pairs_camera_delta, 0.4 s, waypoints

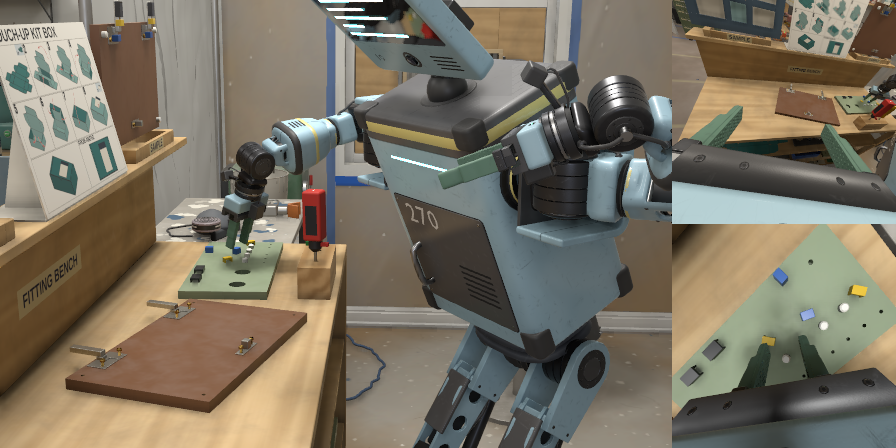R -235 40 2041, -24 89 39, 53 -22 82, 41. L 159 -69 1109, -87 30 39, 33 -22 92, 110. Base. Camera 600, 0 -97 -24

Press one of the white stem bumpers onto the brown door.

R: position x=+20 y=-18 z=+98 rotation rx=+1.2 ry=+16.0 rz=+6.7 | L: position x=+0 y=+1 z=+0 rotation rx=+0.0 ry=+0.0 rz=-0.1 | base forward=+0 left=+0 turn_left=+0.0
